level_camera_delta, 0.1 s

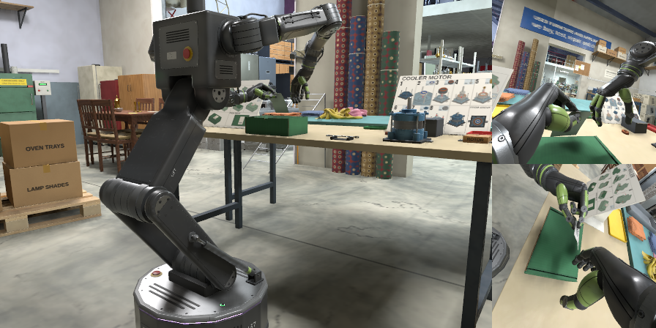R 248 24 1746, 11 98 -17, -52 20 83, 70, tips 15 5 124, 21 89 125, 4 90 125, -12 90 121, -28 92 108. L 134 7 1814, 93 33 -16, -35 62 -70, 0, tips 16 -41 124, 17 -53 125, 6 -44 65, -10 -42 58, -22 -41 52. Base. Camera 968, 0 18 98, 100 1 0

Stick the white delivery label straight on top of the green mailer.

R499500500500500500500t500500500i500500500m500500499r500500500l500500500 L500502500501501500501t501496499i501504499m500500500r500499500l500500500 B500500500
